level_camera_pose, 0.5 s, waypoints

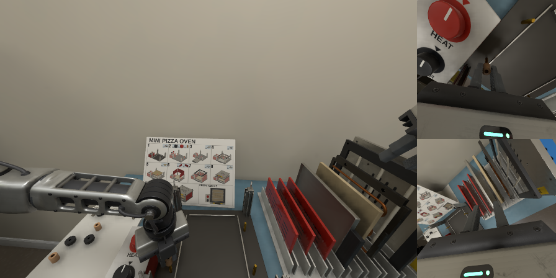R 395 152 247, 2 89 45, 89 19 -41, 30. L -106 432 212, 0 100 0, 88 0 48, 18. Base. Head 2 23. Camera 1371, 0 40 92, 100 0 0
R599538312502589545589519459030 L473608303500600500588500548018 B500500500 E500500

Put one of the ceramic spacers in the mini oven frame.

L473611303500600500588500548000
